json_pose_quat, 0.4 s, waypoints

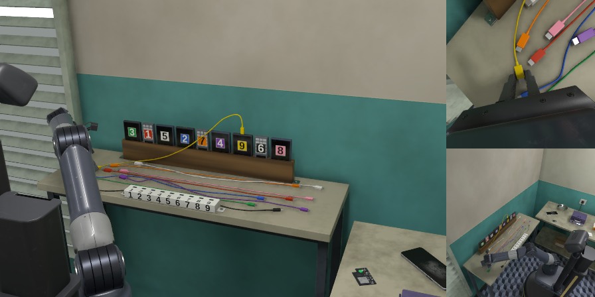R 591 363 865, 37 -21 -90, -50 -87 0, 23. Base. Camera -868 -686 1639, 87 32 -38, 34 -94 -2
{"arm": {"position": [0.591, 0.363, 0.865], "rotation": [0.057, 0.943, -0.253, 0.211], "gripper": 0.023}, "base": [0.000, 0.000, 0.000]}

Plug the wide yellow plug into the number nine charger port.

{"arm": {"position": [0.591, 0.363, 0.875], "rotation": [0.048, 0.945, -0.269, 0.182], "gripper": 0.046}}
